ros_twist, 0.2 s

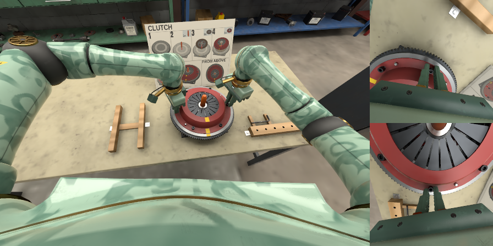R 490 -194 83, 1 0 -100, 89 46 1, 12. L 449 51 82, 0 0 -100, 89 46 0, 12. Base. Camera 127 1 528, 49 1 -87, 2 -100 0

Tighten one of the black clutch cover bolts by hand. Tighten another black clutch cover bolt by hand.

right_twist: {linear: {x: -0.018, y: 0.000, z: -0.001}, angular: {x: 0.00, y: 0.03, z: -2.23}}
right_gripper: {position: 0.000}
left_twist: {linear: {x: 0.015, y: 0.004, z: 0.000}, angular: {x: 0.01, y: 0.00, z: -2.24}}
left_gripper: {position: 0.007}
cmd_vel: {linear: {x: 0.000, y: 0.000}, angular: {z: 0.00}}
